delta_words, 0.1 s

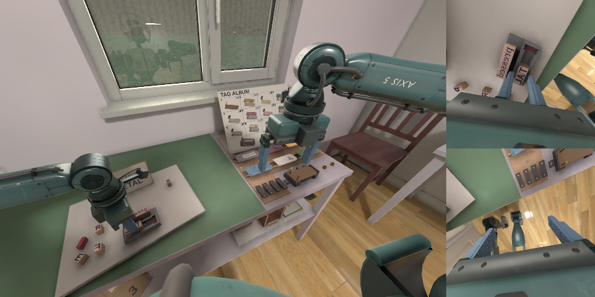R 151 242 275, 0 100 0, 97 0 23, 110. L -266 427 218, 0 100 0, 68 0 -73, 28. Base. Camera 494, 0 59 81, 100 0 0

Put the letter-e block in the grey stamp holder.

R right 0 L left 16 up 3 near 10 ccw 19 tipleft 1 B500500500
